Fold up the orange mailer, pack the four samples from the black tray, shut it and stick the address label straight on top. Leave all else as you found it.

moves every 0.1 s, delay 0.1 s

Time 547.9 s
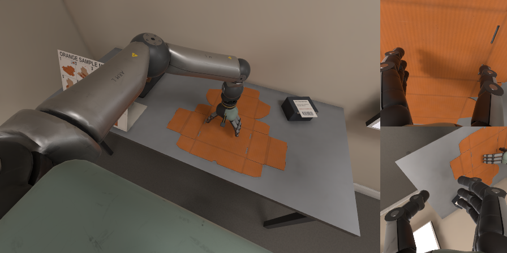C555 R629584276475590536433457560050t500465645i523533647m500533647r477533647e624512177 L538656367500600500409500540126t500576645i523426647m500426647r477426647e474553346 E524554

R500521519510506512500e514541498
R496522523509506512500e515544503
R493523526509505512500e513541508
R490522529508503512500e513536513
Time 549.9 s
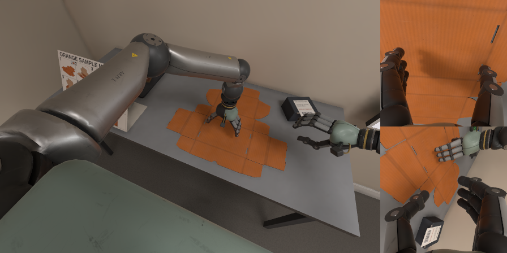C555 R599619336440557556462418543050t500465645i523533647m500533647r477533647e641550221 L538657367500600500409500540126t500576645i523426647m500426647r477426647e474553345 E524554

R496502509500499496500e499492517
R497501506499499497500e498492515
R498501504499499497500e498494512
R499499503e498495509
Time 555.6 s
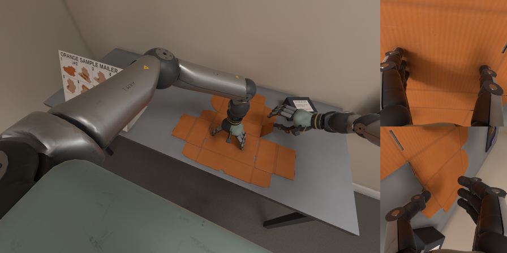C555 R596642368444562554455422543045t500470644i523533647m500533647r477533647e629560259 L544667355500600501408500540126t500575645i523426647m500426647r477427647e480560343 E524554

R524505490t500498501 Lt500480506r500502501
R533513486t500496501e503505493 Li500510503m500506501
R528525488t500496501
R517532492
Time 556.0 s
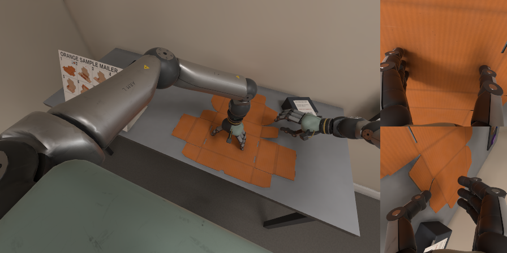C555 R606646363443562555455421542047t500468645i523533647m500533647r477533647e630561256 L544666355500600501408500540126t500575645i523426647m500426647r477426647e480560343 E524554

R507533497
R495522503
R482510507
R475494510
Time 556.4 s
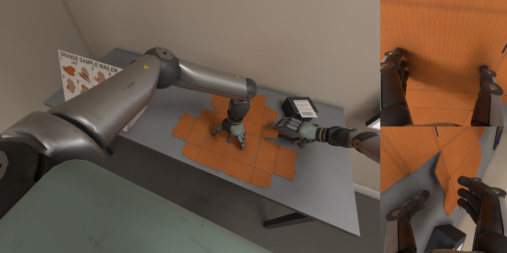C555 R606658363443561555455421542049t500466645i523533647m500533647r477533647e626569259 L544666355500600501408500540126t500575645i523425646m500426646r477426647e480560343 E524554

R471481512
R469476514 Lt500481506i500511504
R465480515
R461489517e491495515 Lm500505503
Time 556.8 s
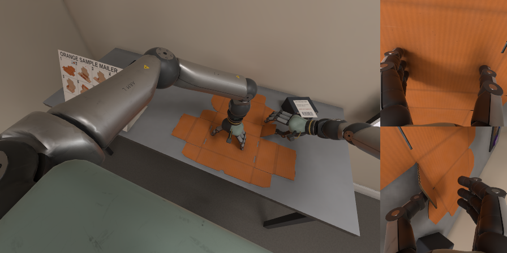C555 R595651368443561555455421542050t500465645i523533647m500533647r477533647e627566260 L544666355500600501408500540126t500575645i523426646m500426646r477426647e480560343 E524554

R459499518e486500520
R463508516 Lr500502502
R471516513 Lr500501501
R481516508t500501499
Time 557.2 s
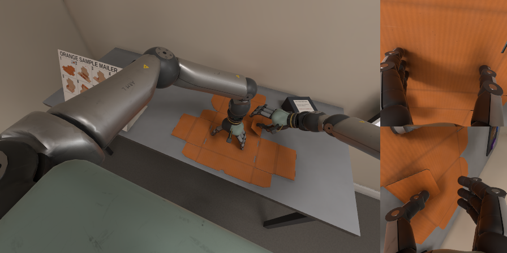C555 R577652376443562554455421542050t500465645i523533647m500533647r477533647e620567269 L544666355500600501408500540126t500575645i523426647m500426647r477426647e480560343 E524554

R492508503
R501490500 Lt500482505m500505501
R506467497
R512456492t500499500
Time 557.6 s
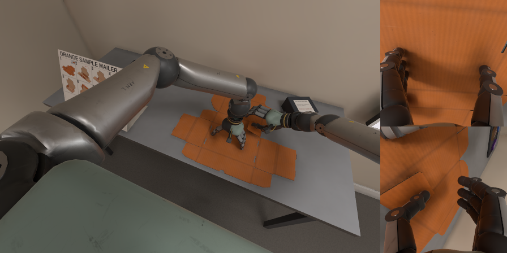C555 R576651376443561555455421542049t500466644i523533647m500533647r477533647e620568269 L544666355500600501408500540126t500575645i523426647m500426647r477426647e480560343 E524554

R515461485499499499500
R518477476t500503501i500497500m500497500r500497500e517477481 Lm500505502
R521491468498498498500t500506501i500493500m500493500r500493500e517483476
R522502464498498498500t500510500i500490500m500490500r500490500e516492474 Lr500502500
